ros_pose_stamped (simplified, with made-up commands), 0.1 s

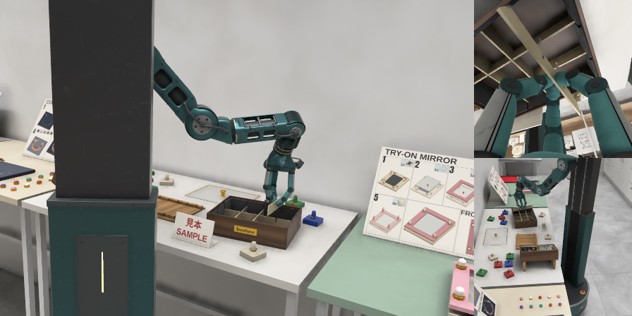R 130 -459 108, -20 10 -97, -98 -6 20, 0, tips 0 -7 151, 9 5 152, -6 3 152. Base. Camera -1128 -170 538, 97 -13 -23, -12 -99 6
pose: {position: {x: 0.1304, y: -0.4590, z: 0.1081}, orientation: {x: 0.721, y: -0.683, z: -0.108, w: 0.034}}
gripper: {position: 0.0000}
thumb: {thumb_x: 0.0000, thumb_y: -0.0069, thumb_z: 0.1512}
index: {index_x: 0.0094, index_y: 0.0054, index_z: 0.1517}
middle: {middle_x: -0.0056, middle_y: 0.0032, middle_z: 0.1515}
base: {forward: 0.0000, left: 0.0000, turn_left: 0.000}

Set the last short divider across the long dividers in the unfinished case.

pose: {position: {x: 0.1298, y: -0.4585, z: 0.1023}, orientation: {x: 0.722, y: -0.685, z: -0.092, w: 0.036}}
gripper: {position: 0.0052}
thumb: {thumb_x: 0.0000, thumb_y: 0.0074, thumb_z: 0.1427}
index: {index_x: -0.0098, index_y: -0.0058, index_z: 0.1381}
middle: {middle_x: 0.0122, middle_y: -0.0074, middle_z: 0.1378}
